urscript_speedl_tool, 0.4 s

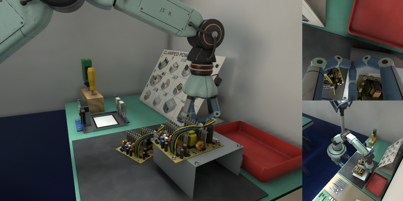R 138 247 534, 0 100 0, 19 0 -98, 10, tips 0 -12 132, 11 6 132, -12 7 133. Base. Camera 330, 0 31 95, 100 -1 0

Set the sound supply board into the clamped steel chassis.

speedl(in_tool([0.001, 0.000, -0.046, 0.00, 0.00, 0.00]), a=5)
rq_move(234)
set_thumb([0.000, -0.002, 0.003])
set_index([0.000, 0.000, 0.000])
set_middle([0.000, 0.000, 0.000])
set_base([0.000, 0.000, 0.000])
